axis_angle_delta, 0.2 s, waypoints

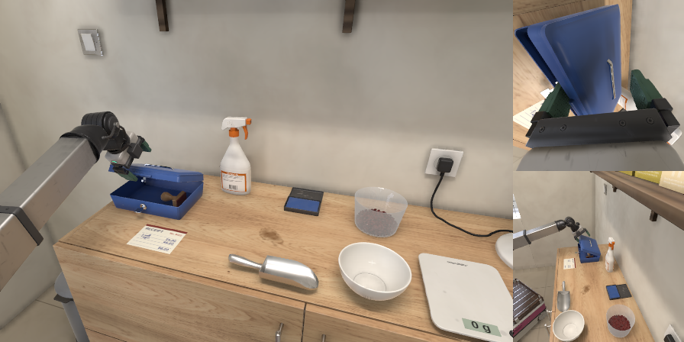R 768 -573 151, 40 -41 -82, 57 -58 57, 94. Camera -162 -505 551, 79 -41 -45, -46 -89 -1

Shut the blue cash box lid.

position: -0.6 0.6 -2.6; rotation: -0.44 0.89 0.14 0.2
